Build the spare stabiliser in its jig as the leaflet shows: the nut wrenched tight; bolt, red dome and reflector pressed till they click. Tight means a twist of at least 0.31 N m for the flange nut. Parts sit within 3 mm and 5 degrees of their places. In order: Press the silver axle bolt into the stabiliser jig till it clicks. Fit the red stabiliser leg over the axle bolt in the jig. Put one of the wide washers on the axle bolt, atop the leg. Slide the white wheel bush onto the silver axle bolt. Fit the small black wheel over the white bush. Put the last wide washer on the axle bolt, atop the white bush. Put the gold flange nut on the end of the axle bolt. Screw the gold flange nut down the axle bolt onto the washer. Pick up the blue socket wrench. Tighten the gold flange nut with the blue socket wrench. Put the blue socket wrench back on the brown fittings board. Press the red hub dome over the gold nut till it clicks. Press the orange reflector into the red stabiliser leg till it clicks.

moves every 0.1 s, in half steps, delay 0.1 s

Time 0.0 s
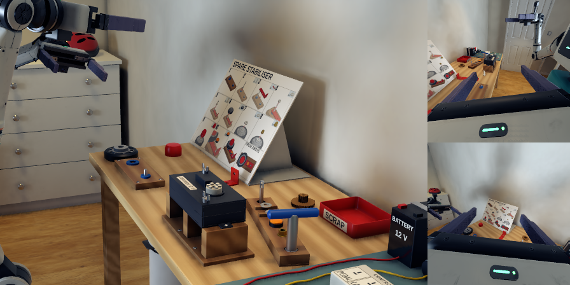C516 R449530562551514585585509448128e392592504 L411574658549517414418476448128e313587744

hold
B505500500
B518500500
B533500500
B545500500
B550500500
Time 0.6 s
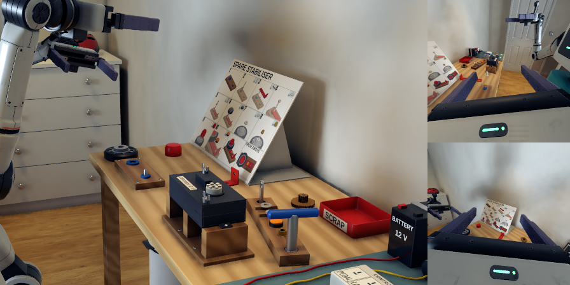C516 R461530566551514585585509448128e404592507 L423574662549517414418476448128e325587748

B548500500
B538500500
B522500500
hold
hold
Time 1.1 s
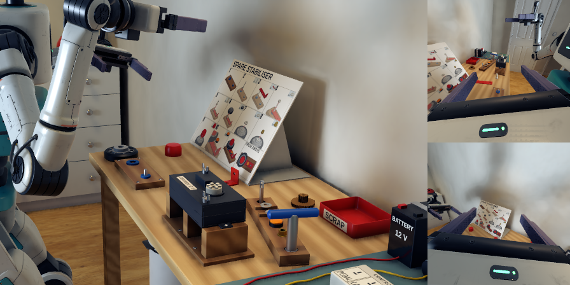C516 R479530571550514585585509448128e421592512 L441574666549517414418475449128e342587752

hold
hold
hold
hold
R509516503495500504460 L495500516500496500500
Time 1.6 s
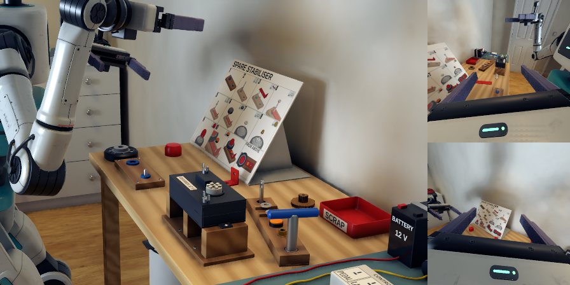C516 R477530570551514585585509448128e420592511 L439574666549517414418476448128e341587752

R523536507489502506460 L491500537500490500500
R538558513484504509460 L485500557500484500500
R550578518479506513500 L478500574500480500500
R561592520474508517460 L474500584500478500500
R566600521470508518460 L476500590500478500500
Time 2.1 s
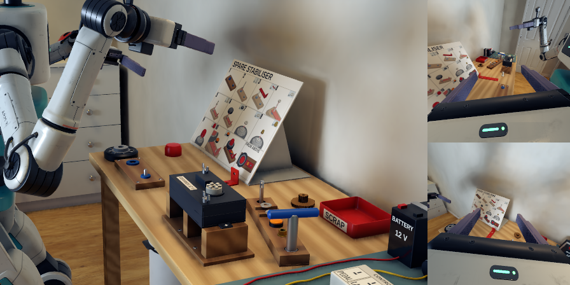C516 R489548574551533579582509444086e418590509 L435574683562517423427476436128e324592742

R567604520470508518460 L476500590500478500500
R567604520470508518462 L474500590500478500500
R565600519470508518500e525446486 L476500590500476500500
R564598517472508517500e540452500 L476500588500478500500
R564600517472508517500e555474520 L476500588500478500500
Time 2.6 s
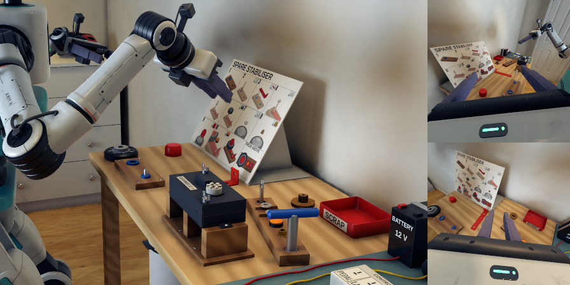C516 R507576580546563562577506436027e424577505 L428574708577517439443476422128e313597728

R567602518470508518500e569502545 L476500590500476500500
R567600518470508518500e578516565 L474500590500476500500
R565598519470508518500 L472500591500478500500
R554594516475506514500 L474500588500478500500
R540586512482506510500 L476500583500478500500
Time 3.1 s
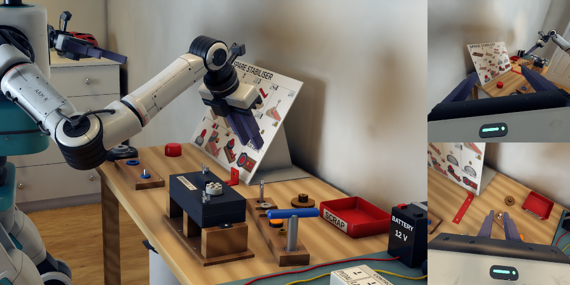C516 R524604584536584540572502431027e442580521 L421574734589517457462476411128e309599722

R523566507489504506500 L480500563500484500500
R509544503 L489500544500488500500
R503522501 L495500523
hold
hold
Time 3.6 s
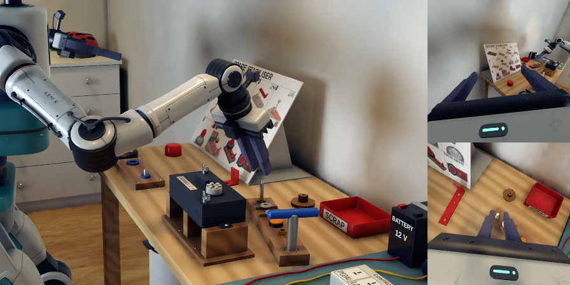C516 R527615585535587535571500430027e444583524 L418574744592517466470476408128e309599721

hold
R501512502
R504524505
R504534507
R504538507
R504540505
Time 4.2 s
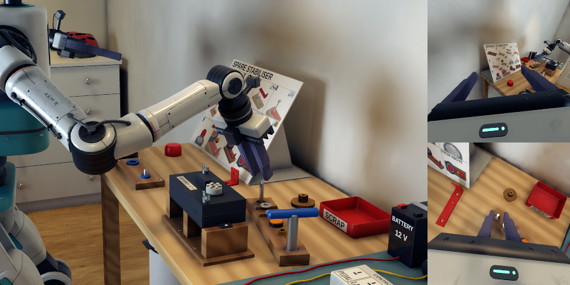C516 R528620586535587536571500430027e443584525 L418574744592517466470476408128e309599721

R506536506
R504532505
R503526503
R503514501
hold
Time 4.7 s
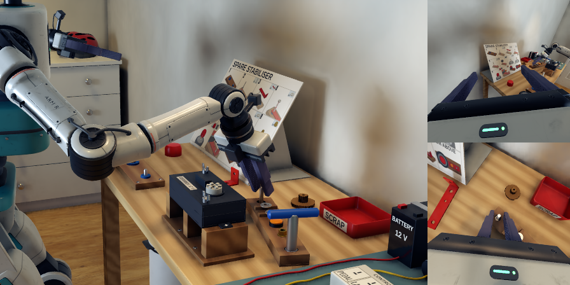C516 R529629587535587535571500430027e442588526 L418574744592517466470476408128e309599721

hold
R499500498500500500472
hold
R500500500
hold
hold
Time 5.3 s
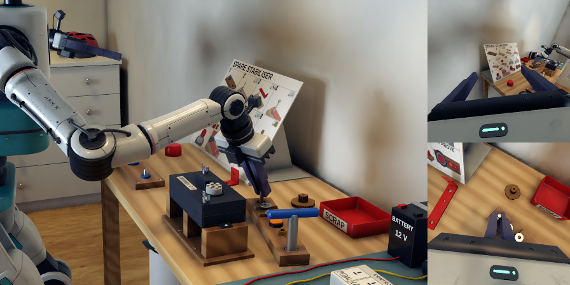C516 R529630587535587535571500430009e442588526 L418574744592517466470476408128e309599721

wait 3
R500482500
R500462500
R498442501
R491436505
R471444522500498500500
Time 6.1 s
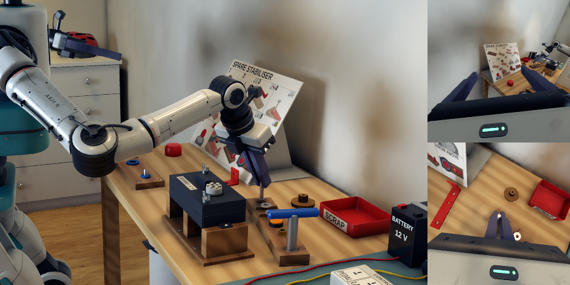C516 R529620587535587535571500430009e444584526 L418574744592517466470476408128e309599721

R448460542500494500500
R426482557500492500500e492512501
R411496569501492502500
R406500574501492502500
R404502575500490500500
